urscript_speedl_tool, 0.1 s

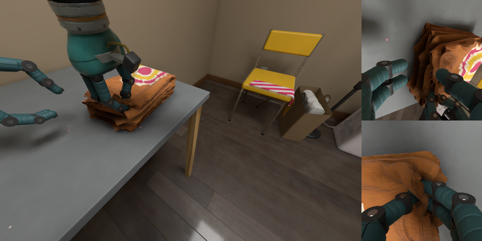R -142 173 234, -6 99 12, -44 8 -90, 0, tips 0 -8 146, 12 3 147, -12 2 146. L -280 152 210, 38 78 50, 22 -60 77, 36, tips 0 27 146, 12 -26 147, -12 -26 146. Base. Head 0 45. Camera 1046, 0 71 71, 100 0 0

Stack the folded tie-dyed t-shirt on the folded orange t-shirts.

speedl(in_tool([-0.001, 0.017, -0.004, 0.28, -0.04, -0.03]), a=5) # right
rq_move(255) # right
set_thumb([0.000, 0.000, 0.000]) # right
set_index([0.000, 0.000, 0.000]) # right
set_middle([0.000, 0.000, 0.000]) # right
speedl(in_tool([0.000, 0.000, 0.000, 0.00, 0.00, 0.00]), a=5) # left
rq_move(182) # left
set_thumb([0.000, 0.000, 0.000]) # left
set_index([0.000, 0.000, 0.000]) # left
set_middle([0.000, 0.000, 0.000]) # left
set_base([0.000, 0.000, 0.00])
set_head([0.00, 0.00])
